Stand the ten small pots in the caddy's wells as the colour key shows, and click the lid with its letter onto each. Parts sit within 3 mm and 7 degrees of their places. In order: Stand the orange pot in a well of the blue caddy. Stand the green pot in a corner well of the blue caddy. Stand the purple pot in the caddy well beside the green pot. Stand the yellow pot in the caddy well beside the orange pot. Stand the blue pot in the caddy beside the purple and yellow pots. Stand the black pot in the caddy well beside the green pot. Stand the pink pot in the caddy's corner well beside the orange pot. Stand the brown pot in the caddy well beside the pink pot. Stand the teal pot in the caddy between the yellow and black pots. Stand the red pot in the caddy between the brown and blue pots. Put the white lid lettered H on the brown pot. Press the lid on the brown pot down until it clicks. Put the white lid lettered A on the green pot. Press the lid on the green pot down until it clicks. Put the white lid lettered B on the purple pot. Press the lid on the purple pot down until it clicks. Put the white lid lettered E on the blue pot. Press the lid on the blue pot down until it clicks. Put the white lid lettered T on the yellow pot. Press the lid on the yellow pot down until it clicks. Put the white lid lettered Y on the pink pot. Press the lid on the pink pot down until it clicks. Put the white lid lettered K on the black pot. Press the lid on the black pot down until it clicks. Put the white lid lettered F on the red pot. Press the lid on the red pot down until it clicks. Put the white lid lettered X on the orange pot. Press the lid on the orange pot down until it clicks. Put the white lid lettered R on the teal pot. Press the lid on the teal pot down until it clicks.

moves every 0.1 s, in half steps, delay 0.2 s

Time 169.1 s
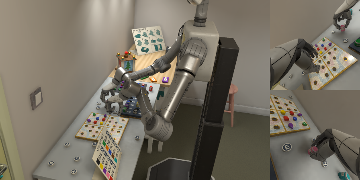C528 R462738642500600500406500466021t515532634i526569636m506569635r489543565e563682693 L480715571500600501594501465037t514476634i526422635m507422635r489456571e538673480

R577456529t501517495r500501498
R594474534t501517495r500501498e570490553
R598484536t501517495r500502499
R600490536t501517495
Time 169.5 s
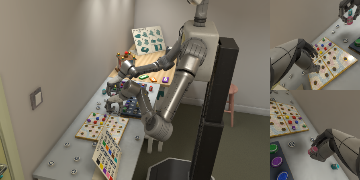C528 R474725646499600500406499467021t515532634i526569636m506569635r489545561e571681701 L480715571500600501594501465037t514476634i526422635m507422635r489456571e538673480

R598492536t501517495
R600494536t501517495
R600496534t500517495
R596500534t500517495
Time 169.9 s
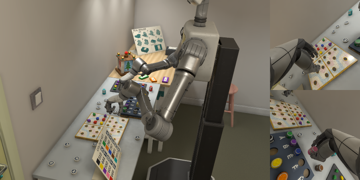C528 R495723654499600500406499467021t515532634i526569636m506569635r489547560e589678711 L480715571500600501594501465037t514476634i526422635m507422635r489456571e538673480

R590502532t500517495
R577508527t500517495
R559510521t500517495
R539510512t500517495
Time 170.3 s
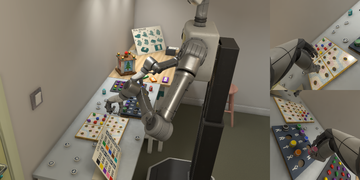C528 R515723661499600500406499467021t515532634i526569636m506569635r489547560e610672717 L480715571500600501594501465037t514476634i526422635m507422635r489456571e538673480

R522506505t500517495
R510504502t500517495
Rt500517495
R504500500t500517495
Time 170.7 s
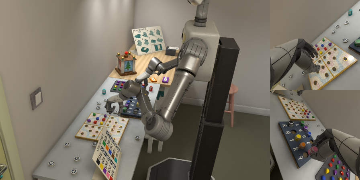C528 R522725663500600500406500467021t515532634i526569636m506569635r489547560e620669719 L480715571500600501594501465037t514476634i526422635m507422635r489456571e538673480

Rt500517495
Rt500517495
Rt500517495
Rt499517495
Rt499517495
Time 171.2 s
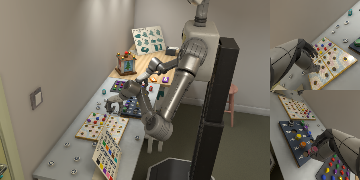C528 R522725663500600500406500467021t515532634i526569636m506569635r489547560e620669719 L480715571500600501594501465037t514476634i526422635m507422635r489456571e538673480

R502500500t499517495
R502514496t499517495
R504528494t499517495
R504534492t499517495
R504536496502498500500t499517495m501494498
R502530498t499517495
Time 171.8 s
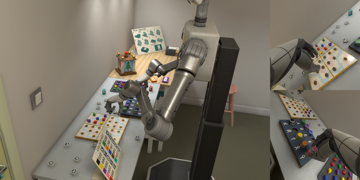C528 R523729663500600500406500467021t515532634i526569636m506569635r489547560e621670717 L480715571500600501594501465037t514476634i526422635m507422635r489456571e538673480

R502522500t499517495
R502518500t499517495
R502516498t499513496i499492497m500495498
R502514500t500504499i499497499m500498499
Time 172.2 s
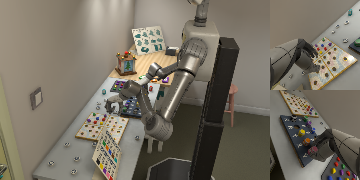C528 R523736663500600500406500466021t515532634i526569636m507569635r489547560e621672715 L480715571500600501594501465037t514476634i526422635m507422635r489456571e538673480

R502510500t500499500i500501500m500501500
hold
Ri500501500m500501500
Rt500499500i500501500m500501500
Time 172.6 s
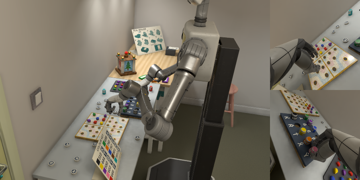C528 R523738663500600500406500466024t515530634i526570636m507570635r489547560e622673714 L480715571500600501594501465037t514476634i526422635m507422635r489456571e538673480

Rt500498500i500503500m500503500
Rt499493500i499508500m500507500r500499503
Rt499494500r500499506
Rt499497500i500504500r500499506
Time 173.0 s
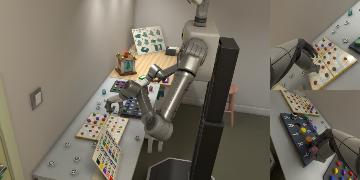C528 R523738663500600500406500466028t515528634i526572636m507573635r489547561e622673713 L480715571500600501594501465037t514476634i526422635m507422635r489456571e538673480

Rr500499505
R502486498r500498504
R500470500m499500500r500498504
R486454507500502500500
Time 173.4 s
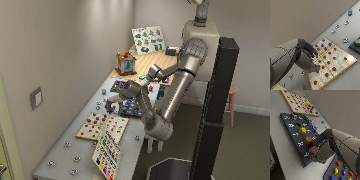C528 R523738662500600500406500466038t514524634i526578636m507578635r489545568e622673713 L480715571500600501594501465037t514476634i526422635m507422635r489456571e538673480

R467442515500506500500
R441454527500510500500
R419476536500514500500
R408494542500516500500
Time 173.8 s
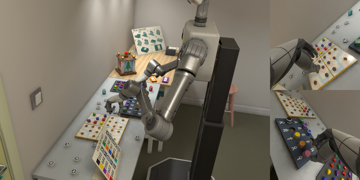C528 R518728665500600500405500469038t514524634i526578636m506578635r489543571e618671717 L480715571499600501594501465037t514476634i526422635m507422635r489456571e538673480

R410504542500516500500
R423510535500514502500
R441512529500510502500
R463512518
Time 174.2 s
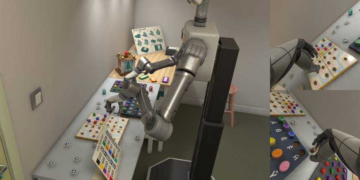C528 R498728674501600500402501480038t514524634i526578636m506578635r489543571e604673718 L480715571500600501594501465037t514476634i526422635m507422635r489456571e538673480

R478508509
R490504504
hold
hold
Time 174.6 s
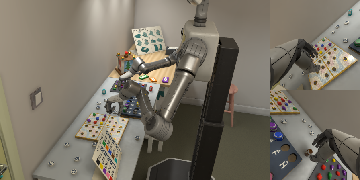C528 R490730677500600500402500483038t514524634i526578636m506578635r489543571e597674716 L480715571499600501594501465037t514476634i526422635m507422635r489456571e538673480

hold
hold
R500516498e494504494
R498534496e493510486
R498542498500502500500e497514482
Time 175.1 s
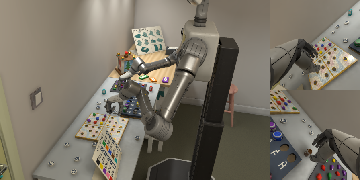C528 R490731678500600500402500483038t514524634i526578636m506578635r489543571e596674716 L480715571500600501594501465037t514476634i526422635m507422635r489456571e538673480

R500538500t500502500i500497500m500498500e499514484
R502528498t501505500i500493500m500495500
R502516498t501505500
R502506500t501505500i500493500m500495500
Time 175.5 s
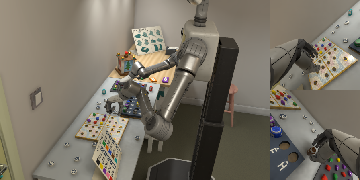C528 R490740677500600500401500483035t514525634i526576636m506577635r489543571e596677713 L480715571500600501594501465037t514476634i526422635m507422635r489456571e538673480

Rt501504500i500493500m500495500
Rt501504500i500496500m500495500
Rt500499500i499499499m500495500
Rm500495500
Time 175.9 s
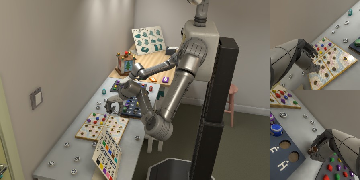C528 R490741677500600500401500483024t515529635i526569636m506570635r489543571e596678712 L480715571500600501594501465037t514476634i526422635m507422635r489456571e538673480

Rt501507498i499494498m500499499
Rt502515496i499491498m500498498r500501497
Rt502517496i499491498m500497498r500500497
R502496500t501515497m500496498r500500497
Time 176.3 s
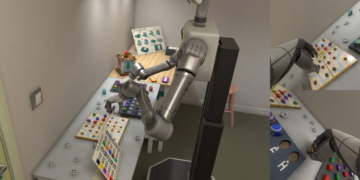C528 R490741677500600500401500483023t515528635i525568635m506567636r489543571e596678712 L480715571500600501594501465037t514476634i526422635m507422635r489456571e538673480

R502484500t501514497i499490498m500495498r500500497
R502468498t501514496r500500497
R504446498t501515496i498490497r500500497
R512428493t501515496i498490497r500501497
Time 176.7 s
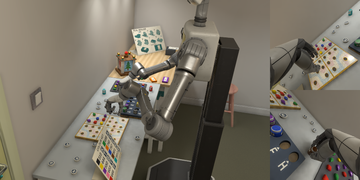C528 R490739677500600500401500483021t515530634i526568636m507568635r489544567e596677713 L480715571500600501594501465037t514476634i526422635m507422635r489456571e538673480

R533434479t502516496i498489497m500494498r500501497
R552450464t502518495i498488496r500501497
R558474461t502518495
R553494466t502518495m499493497r500501498
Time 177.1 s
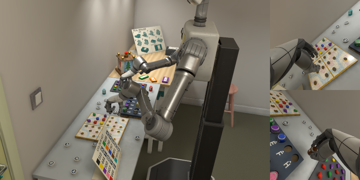C528 R494726674500600500401500484021t515531634i527568636m507568635r489545563e598674716 L480715571500600501594501465037t514476634i526422635m507422635r489456571e538673480

R535504476t502519495
R519504487t502519495r500502499
R510502494t502518495m500494498
Rt502518495
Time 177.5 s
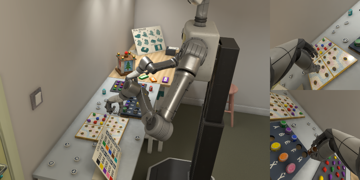C528 R503724668500600500401500483021t515530634i526568636m506567635r489546560e606676714 L480715571500600501594501465037t514476634i526422635m507422635r489456571e538673480

Rt502518495i497488496
R502498498t502519495
Rt502519495
Rt502518495
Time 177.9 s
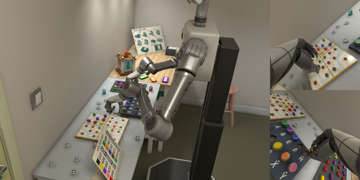C528 R504725668500600500401500483021t515530634i526568636m506567635r489547560e607676714 L480715571500600501594501465037t514476634i526422635m507422635r489456571e538673480

Rt502518495
Rt502518495
R502502500t502519495
R502514496t502519495
R502528492t502518495i498487496
R502534494t502518495
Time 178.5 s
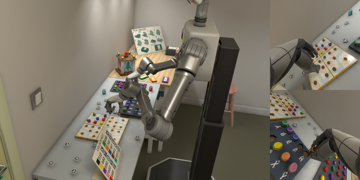C528 R504725667500600500401500483021t515530634i525568636m506567635r489547560e607676714 L480715571500600501594501465037t514476634i526422635m507422635r489456571e538673480

R502536496t502518495
R502530498t502518495
R502522498t502519495
R504518498t502518495
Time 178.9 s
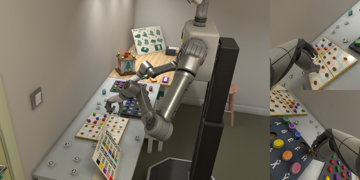C528 R504733666500600500401500483021t515530634i526568636m506567635r489547560e607679711 L480715571500600501594501465037t514476634i526422635m507422635r489456571e538673480

R502516498t502514496i499490497m500496498
R502514500t500505499i500497499m500499499
R502510500t500499500i500501500m500501500
R502504500
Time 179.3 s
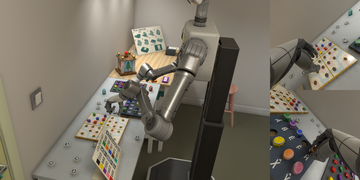C528 R504737666500600500401500483021t515530634i526568636m507567635r489547560e608680709 L480715571500600501594501465037t514476634i526422635m507422635r489456571e538673480

Ri499501500m500501500
Rt500499500m500501500
Rt500497500i500503500m500503500
Rt499494499i500508499m500507500r500498503
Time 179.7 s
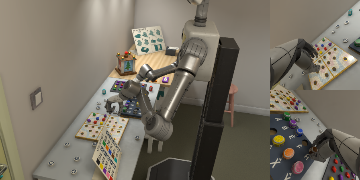C528 R504738666500600500401500483024t515528635i526570636m506569635r489547560e608680708 L480715571500600501594501465037t514476634i526422635m507422635r489456571e538673480

Ri500508499m500508500r500497507
Rt500498500r500497507
Ri500501500r500499506
R500486500r500500504
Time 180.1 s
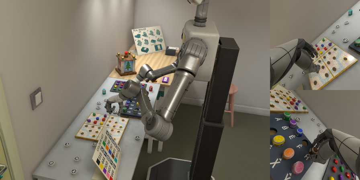C528 R504738666500600500401500483038t514523634i525577635m507577635r489544565e608680708 L480715571500600501594501465037t514476634i526422635m507422635r489456571e538673480

R500470500r500500503
R484454507
R465444516e455478532
R439454527r500500501
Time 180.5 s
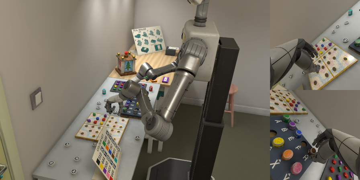C528 R504735666500600500401500483038t514523634i525578635m507578635r489544570e608680709 L480715571500600501594501465037t514476634i526422635m507422635r489456571e538673480

R418474540
R406488544
R404494544
R406498544
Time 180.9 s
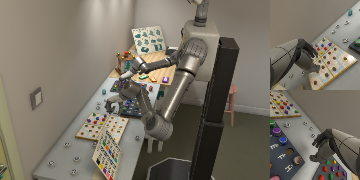C528 R489727673500600500401500483038t514523634i525577635m507578635r489544571e596675715 L480715571499600501594501465037t514476634i526422635m507422635r489456571e538673480

R406500544502500502500
R408502542
R410506540
R423510535
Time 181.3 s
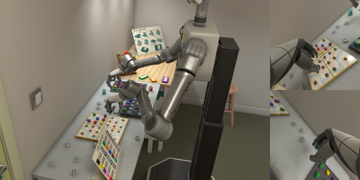C528 R468727683501600500401501483038t514523634i525577635m507578635r489544571e578671716 L480715571499600501594501465037t514476634i526422635m507422635r489456571e538673480

R439512529
R461510518
R480508509
R492504504
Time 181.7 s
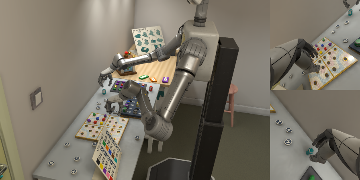C528 R452729690501600500401501483038t514523634i525577635m507578635r489544571e563668713 L480715571500600501594501465037t514476634i526422635m507422635r489456571e538673480

hold
R500498500
hold
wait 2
R500516498
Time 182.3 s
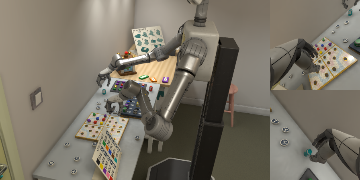C528 R449730691500600500401500483038t514523634i525577635m507578635r489544571e560667712 L480715571500600501594501465037t514476634i526422635m507422635r489456571e538673480

R498534496
R498540496
R500538498t500502500i500498500m500499500
R502528498t501506500i500495500m500496500
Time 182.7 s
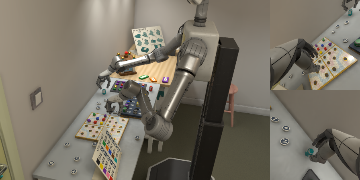C528 R449734691500600500401500483038t514523634i525577635m507578635r489544571e559669710 L480715571499600501594501465037t514476634i526422635m507422635r489456571e538673480

R504516498m500496500
R502506500t501505500i500495500m500496500
Rt501504500i500495500m500496500
Rt501504500i500495500m500496500
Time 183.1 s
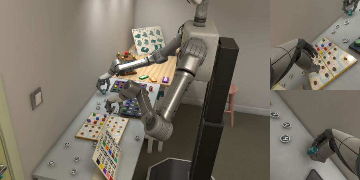C528 R449741691500600500401500483028t515529634i525573635m507574635r489544571e559671707 L480715571500600501594501465037t514476634i526422635m507422635r489456571e538673480

Rt500499500i500499500m500496500
Ri500500499m500496500
Rm500495500
Rm500498500
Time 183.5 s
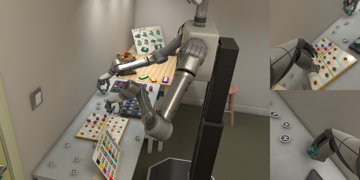C528 R449741691500600500401500483024t515530635i526570636m506570635r489544571e559671707 L480715571500600501594501465037t514476634i526422635m507422635r489456571e538673480

Rt501507498i500497500m500499499r500500499
R504496498t501511498i499496500m500499499r500500497
R502482498t501510498m500498499
R504466498t501509498i499495499m500496498r500500497
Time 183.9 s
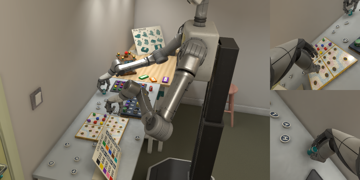C528 R449741691500600500401500483023t515530634i526570635m507568635r489544571e559671707 L480715571500600501594501465037t514476634i526422635m507422635r489456571e538673480

R510444492t501510498i499493498m500494498r500500497
R523430481498498500500t501511498r500500497
R544440460t501512497i499493498m500494498r500500497e531492527
R563458441500496500500t501514496i499493498r500501497
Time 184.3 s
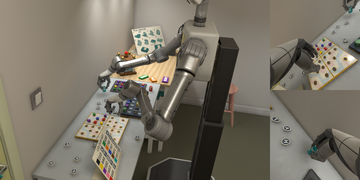C528 R450732690500600500401500483021t515531634i525570635m507568635r489544567e560669710 L480715571500600501594501465037t514476634i526422635m507422635r489456571e538673480

R575476429500494500500t501516495i499492497m500493497r500501497
R579488424500492500500t501516495i499491497r500501497
R579494424500492498500t501516496
R579494424498492498500t501516496r500501498
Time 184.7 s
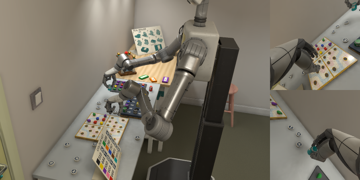C528 R463724677499600500402499480021t515532634i526569635m507568635r489545563e570670714 L480715571500600501594501465037t514476634i526422635m507422635r489456571e538673480

R579494424498492498500t501516496
R581496424500494498500t501516495r500501499
R579494426500494500500t501516495
R579494426500492500500t501516495
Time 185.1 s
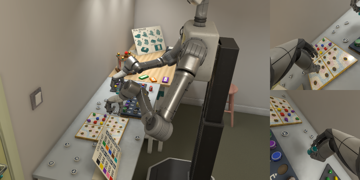C528 R480723661499600500403499474020t515532634i526569635m507567635r489546560e580676712 L480715571500600501594501465037t514476634i526422635m507422635r489456571e538673480

R579494424500492498500t501516495
R577496427500492498500t501516496
R575500429498494500500t501516496
R573504433498494500500t501516496
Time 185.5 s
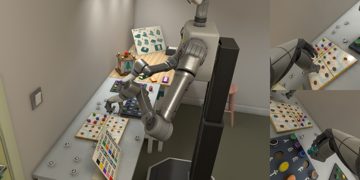C528 R497722645499600501405500470020t515532634i526569635m507568635r489546560e590681707 L480715571500600501594501465037t514476634i526422635m507422635r489456571e538673480

R563506441t501516495
R548510456500498498500t501516495
R531510471t501516495e511508485
R519508483t500513496i499493498m499494497
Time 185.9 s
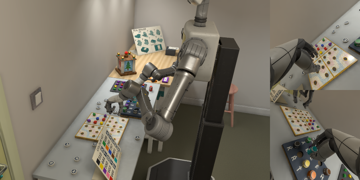C528 R511723632499600500406499467020t515532634i526569635m507568635r489546560e599687699 L480715571500600501594501465037t514476634i526422635m507422635r489456571e538673480

Rt500510497i499494498m499495498
R504502498t500511497
Rt500511497
Rt500511498m500496499
